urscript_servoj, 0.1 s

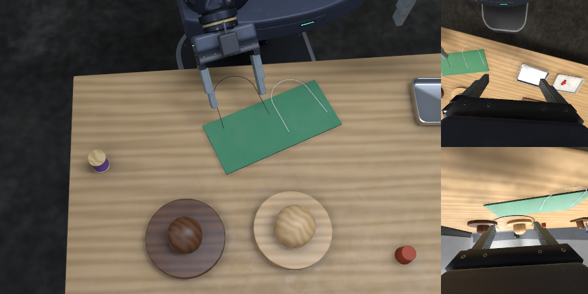R joints 0 -2 11 143 -128 21 118, 421 -186 919, 81 7 -59, -8 100 0, 83. L joints -31 16 -5 77 -17 96 25, 424 134 1076, 0 0 -100, 0 100 0, 110. Torso joints 396. Camera 835 -328 1716, -37 10 -92, 23 97 1
servoj([-0.0027, -0.0430, 0.1911, 2.4969, -2.2365, 0.3729, 2.0598]) # right
rq_move(63) # right
servoj([-0.5364, 0.2873, -0.0916, 1.3359, -0.2904, 1.6722, 0.4394]) # left
rq_move(0) # left
set_torso([0.396])

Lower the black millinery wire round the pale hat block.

servoj([-0.0070, 0.0089, 0.2054, 2.3912, -2.0831, 0.3593, 1.9037]) # right
rq_move(65) # right
